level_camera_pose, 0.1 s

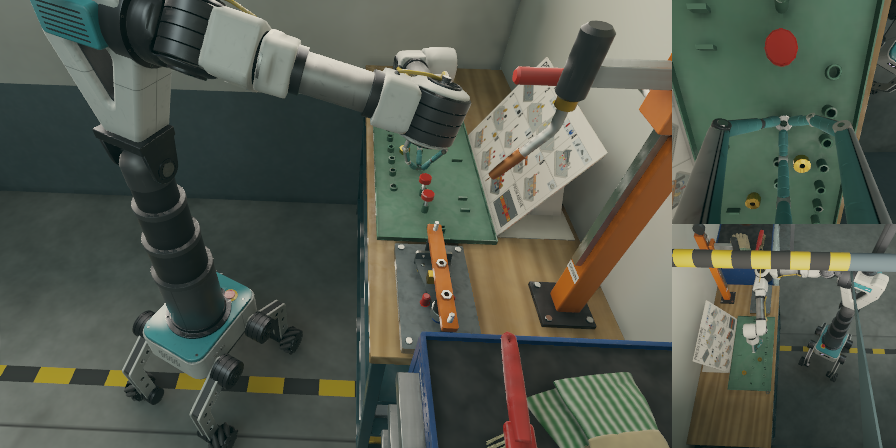R 246 775 969, 0 100 0, -84 0 54, 14, tips 0 -13 197, 11 8 198, -13 6 198. Base. Camera 1583, 1 72 69, 100 -2 0
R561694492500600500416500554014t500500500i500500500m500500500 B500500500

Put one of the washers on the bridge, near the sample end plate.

R561683489500600500416500554000t500514496i483489493m519491493
